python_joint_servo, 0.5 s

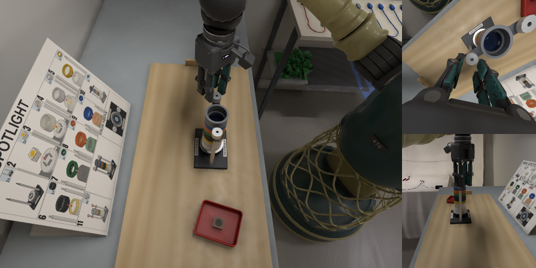R joints 131 51 71 102 -63 -97 -56, 684 -265 211, 0 1 -100, 97 26 0, 30. Torso joints 415. Camera 895 86 655, -25 -46 -85, -91 41 5
arm.servo_j([2.278, 0.887, 1.233, 1.788, -1.098, -1.694, -0.976])
arm.gripper.move(0.030)
torso.move(0.415)

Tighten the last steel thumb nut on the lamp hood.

arm.servo_j([2.263, 0.883, 1.252, 1.781, -1.108, -1.701, -1.171])
arm.gripper.move(0.009)
